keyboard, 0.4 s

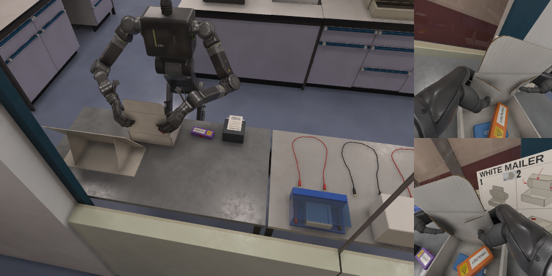R -407 1066 1046, 81 57 -16, -20 0 -98, 4, tips 16 41 120, 20 59 124, 4 61 123, -12 66 121, -27 64 109. L -263 1066 1017, -80 57 16, 20 0 98, 25, tips 16 -27 123, 21 -64 124, 4 -70 125, -12 -70 122, -28 -67 109. Base. Camera 1236, -1 76 65, 100 2 0

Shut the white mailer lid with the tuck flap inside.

R> f1 s1 x4 thumb -1 6 -2 index 0 -5 -2 middle 0 -6 -1 ring 0 -3 0 little 0 -4 0 L> f1 s1 x18 thumb 0 -7 -2 index 0 5 -1 middle 0 4 0 ring 0 2 -1 little 0 3 0
